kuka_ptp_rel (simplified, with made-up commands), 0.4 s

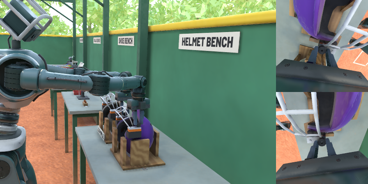R joints 85 13 -90 54 -94 86 -61, 595 -94 242, 1 -1 -100, 97 23 1, 26. L joints 77 19 -75 60 -106 93 -46, 590 135 239, 1 0 -100, -100 -9 -1, 27. Torso joints 480. Base. Camera 148 -1361 640, 32 93 -18, 95 -32 3

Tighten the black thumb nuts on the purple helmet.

R: PTP_REL {A1 -0.27, A2 -0.10, A3 0.58, A4 -0.21, A5 -0.51, A6 0.37, A7 40.38}
R: GRIP(22.1)
L: PTP_REL {A1 1.28, A2 0.36, A3 -2.62, A4 0.01, A5 2.44, A6 -1.20, A7 -40.24}
L: GRIP(21.0)
